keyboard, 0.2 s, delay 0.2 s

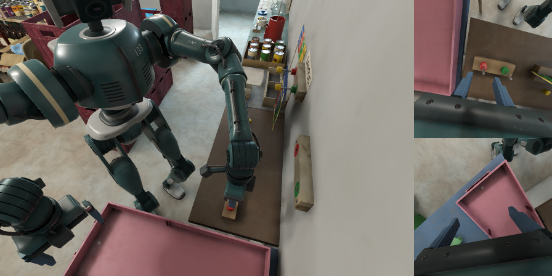R -313 524 140, 0 100 0, 65 0 76, 110. L 78 583 274, 0 100 0, 28 0 96, 46. Base. Camera 706, 0 76 65, 100 0 0

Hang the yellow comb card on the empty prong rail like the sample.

-
